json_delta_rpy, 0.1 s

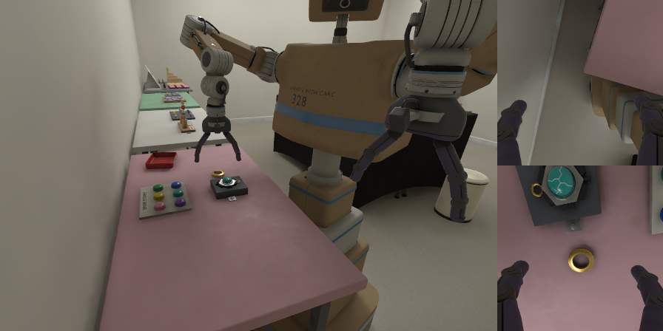R 324 -214 74, 0 0 -100, 85 -53 0, 126, tips 0 -71 147, 0 71 147. L 338 350 206, 0 0 -100, 0 -100 0, 126, tips 0 75 146, 0 -74 147. Base. Camera 740 463 397, -58 -71 -41, -78 63 1

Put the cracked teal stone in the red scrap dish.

{"right": {"position": {"x": 4.0, "y": 12.6, "z": 1.9}, "grip": 0.84, "thumb": {"thumb_x": 0.0, "thumb_y": 1.0, "thumb_z": -0.5}, "index": {"index_x": 0.0, "index_y": -1.9, "index_z": 0.5}}, "left": {"position": {"x": -0.1, "y": -0.3, "z": 0.1}}}
